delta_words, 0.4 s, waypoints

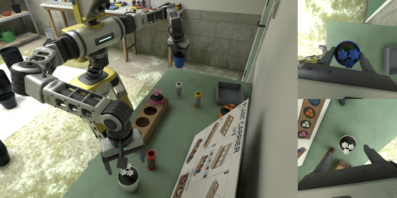R -89 526 341, 0 100 0, -92 0 -38, 96. L 166 498 1033, 18 95 25, 81 0 -59, 71. Base. Camera 664, -2 62 79, 100 3 0

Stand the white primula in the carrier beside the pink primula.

R right 0 L left 39 up 22 near 81 cw 21 close 2 B500500500
